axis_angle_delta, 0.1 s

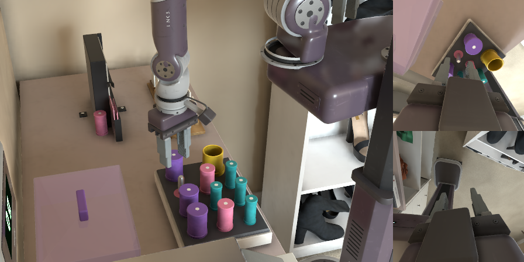R 258 -114 1076, -1 0 -100, 34 -94 0, 56. L 97 441 919, -1 -1 -100, 28 -96 1, 40. Base. Camera -773 819 1616, 75 -37 -56, -44 -90 0

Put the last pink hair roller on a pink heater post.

right position: 0.0 0.0 0.0; rotation: -0.01 1.00 0.01 0.1
left position: 1.3 0.3 0.0; rotation: 0.02 -0.07 -1.00 9.0
base: 0.0 0.0 0.0
